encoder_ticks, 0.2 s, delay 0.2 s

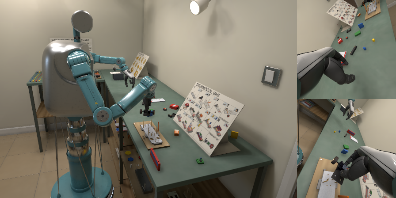R joints 20 33 2 113 67 -97 -39, 418 -266 120, 1 0 -100, 45 89 1, 8, tips 15 31 124, 15 63 125, 6 45 62. L joints 42 68 -47 115 75 -54 -8, 441 271 112, 0 0 -100, -70 71 0, 24, tips 15 -19 124, 15 -74 126, 6 -44 74. Torso joints 360. Base. Camera 57 -1299 600, 31 88 -35, 95 -32 4
2276,2428,2066,3338,2813,941,1603,8,15,31,124,15,63,125,6,45,62,2525,2821,1514,3353,2906,1436,1963,24,15,-19,124,15,-74,126,6,-44,74,360,0,0,2048

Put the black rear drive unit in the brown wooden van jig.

2299,2419,1982,3249,2855,941,1418,0,15,38,122,16,55,123,6,44,63,2525,2821,1515,3353,2906,1436,1962,25,15,-19,124,15,-74,126,6,-43,74,359,0,0,2048
